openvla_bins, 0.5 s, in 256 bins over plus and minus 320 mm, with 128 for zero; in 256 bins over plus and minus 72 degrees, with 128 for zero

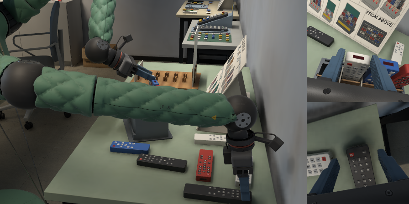R 236 218 945, 17 92 36, -20 39 -90, 68. L -12 -95 1323, 85 39 36, 20 39 -90, 45. Base. Camera 617, 0 -92 -39

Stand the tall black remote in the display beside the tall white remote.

130 138 132 128 128 128 72 128 120 125 128 128 128 105 128 128 128
